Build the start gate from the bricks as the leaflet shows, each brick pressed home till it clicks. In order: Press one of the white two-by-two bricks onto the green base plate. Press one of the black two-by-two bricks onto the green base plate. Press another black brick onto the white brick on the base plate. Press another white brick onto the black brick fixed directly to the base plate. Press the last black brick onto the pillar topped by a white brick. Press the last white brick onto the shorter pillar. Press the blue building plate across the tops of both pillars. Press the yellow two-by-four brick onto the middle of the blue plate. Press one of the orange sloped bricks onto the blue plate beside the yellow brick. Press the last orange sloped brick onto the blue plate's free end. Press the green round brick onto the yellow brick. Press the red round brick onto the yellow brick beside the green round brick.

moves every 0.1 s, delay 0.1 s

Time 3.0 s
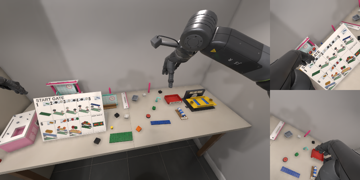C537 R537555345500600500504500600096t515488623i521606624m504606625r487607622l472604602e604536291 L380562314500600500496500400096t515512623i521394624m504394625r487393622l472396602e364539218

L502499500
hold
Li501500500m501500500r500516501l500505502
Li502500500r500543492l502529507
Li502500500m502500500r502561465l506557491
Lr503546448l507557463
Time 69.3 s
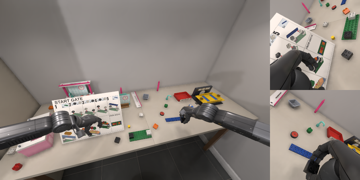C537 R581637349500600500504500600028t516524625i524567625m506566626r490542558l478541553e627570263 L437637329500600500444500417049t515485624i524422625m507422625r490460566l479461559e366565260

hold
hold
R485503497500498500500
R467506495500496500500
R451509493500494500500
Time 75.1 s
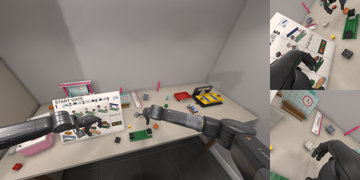C537 R519648359500600500490500599049t514514624i524579625m506578625r490541566l478539560e590587295 L438637329500600500444500417049t515485624i524422625m507422625r490460566l479461559e367565260

R488503544501508500500
R490507537501508500500
R493512528501507500500
R497512517501506500500
R499507507
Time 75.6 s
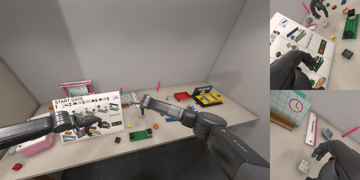C537 R514650379500600499503501600049t515514624i524579625m506578625r490541566l478539560e571586302 L438637329500600500444500417049t515485624i524422625m507422625r490460566l479461559e367565260

hold
hold
hold
hold
R501509499
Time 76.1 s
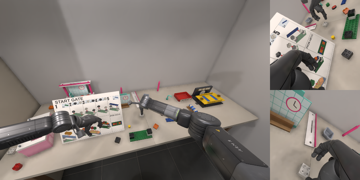C537 R513652381500600500505500600049t515514624i524579625m506578625r490541566l478539560e568587302 L438637329500600500444500417049t515485624i524422625m507422625r490460566l479461559e367565260

R501518499
R501523499
R501520499t500503500i500497500m501498500
R501518499t500505500i500495500m501496500
R500513499t500505500i500495500m500496500
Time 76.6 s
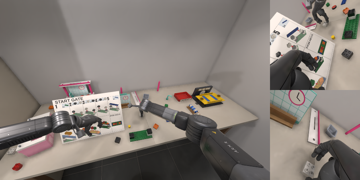C537 R513660381500600500505500600048t515515624i524578625m506578625r490541566l478539560e565590301 L438637329500600500444500417049t515485624i524422625m507422625r490460566l479461559e367565260

R501507499t500505500i500495500m500496500
R501503499t500504500i500495500m500496500
Rt500504500i500495500m500496500
Rt500504500i500495500m500496500
Rt500505500i500495500m500496500
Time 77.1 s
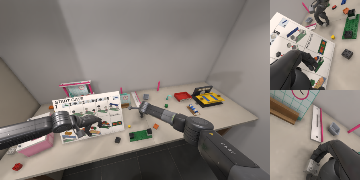C537 R513665381500600500505500600033t515522625i524569625m506571625r490541566l478539560e563592301 L438637329500600500444500417049t515485624i524422625m507422625r490460566l479461559e367565260

Rt500502500i500499500m500496501
Rt501500500m500496501
Rt501505499i499497499m500500499
Rt501509498i499495499m500499498r500500498l501501498
Rt500509498r500500497
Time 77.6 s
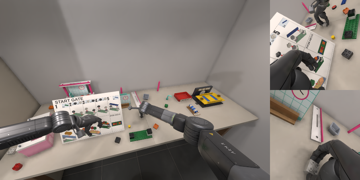C537 R513665381500600500505500600029t515523625i524567625m506567626r490541566l478539560e563592301 L438637329500600500444500417049t515485624i524422625m507422625r490460566l479461559e367565260

Rm500497499r500500497l501500497
Rr500500497l500500498
Rr500500497l500500498
R501499498r500500497l500500498
hold
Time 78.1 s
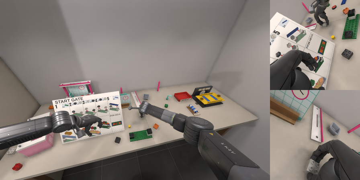C537 R513665381500600500505500600028t515525624i524567626m507568625r490541561l479540556e563592301 L438637329500600500444500417049t515485624i524422625m507422625r490460566l479461559e367565260

Rr500501498l500501498
hold
hold
R499486495500499500500
R496474488500498500500
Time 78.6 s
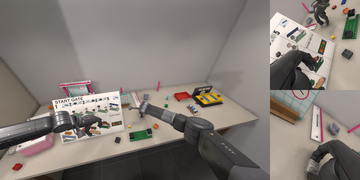C537 R513664381500600500505500600028t515525624i524567626m507568625r490541558l479540553e564592301 L438637329500600500444500417049t515485624i524422625m507422625r490460566l479461559e367565260

R490471473500496500500
R484477459500495500500
R480484450500494500500
R478487448500495501500
R478491447499495500500e508507494
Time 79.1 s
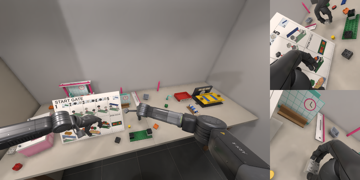C537 R506653365500600501498499600028t514525624i524567626m507568625r490541558l479541553e573589300 L438637329500600500444500417049t515485624i524422625m507422625r490460566l479461559e367565260

R478492448499494500500
R478495450500494500500
R480499453500494500500
R484506461499495500500
R489511472499495500500
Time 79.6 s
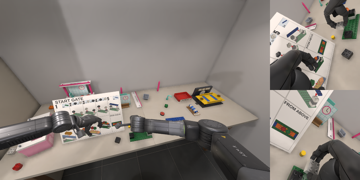C537 R495652340500600501488499599028t514525624i524567626m507568625r490541558l479541553e576593298 L438637329500600500444500417049t515485624i524422625m507422625r490460566l479461559e367565261

R495510484
hold
hold
hold
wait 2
R500499500
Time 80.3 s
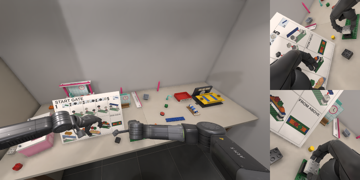C537 R493655335500600500485500599028t514525624i524567626m507568625r490541558l479541553e575595297 L438637329500600500444500417049t515485624i524422625m507422625r490460566l479461559e367565261

hold
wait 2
R502501499500499502500t501509498i500494499m499496499
R502502498500499504500t502518495i499490497m499492497
R502504498t503528491i498485495m499487495r500501499
R501503498i498485495l500501499
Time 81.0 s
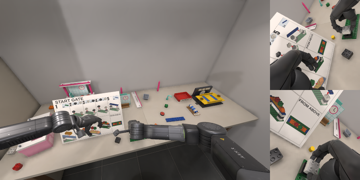C537 R493655335498600500484500599027t515525624i524567626m506568625r490541558l479541553e576595296 L438637329500600500444500417049t515485624i524422625m507422625r490460566l479461559e367565261

R501503499500500501500t503528491r499501498l500501498
R501503499
R501503499
R501503499
hold
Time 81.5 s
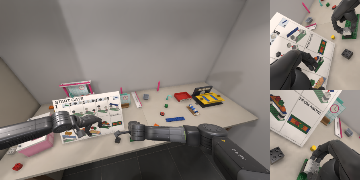C537 R493657335496600500484500599026t514526624i524566625m506567624r490542556l478542551e577597296 L438637329500600500444500417049t515485624i524422625m507422625r490460566l479461559e367565261

R501501499
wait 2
R501503499
R501506499
R501509499
R502512499
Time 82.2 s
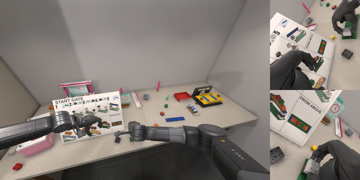C537 R493658335496600500484499599026t514526624i524566625m506567624r490542556l478542551e576597296 L438637330500600500444500417049t515485624i524422625m507422625r490460566l479461559e367565261

R501510499
hold
hold
R502504499t503522493i498490497m500492497
R502499499t501508498i499496499m500497499
R502498499t500499500i500501500m500501500
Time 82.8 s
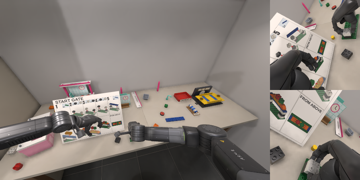C537 R493659336496600500484499599026t514525624i524566625m506567624r490542556l478542551e576597296 L438637330500600500444500417049t515485624i524422625m507422625r490460566l479461559e367565261

Rt500499500
Rt500499500i500502500m500502500
Rt500498500i500502500m500502500
Rt500494500i500506500m500506500r500499501l500499501
Rt501492500i500509500m500509501r500499504l500499504
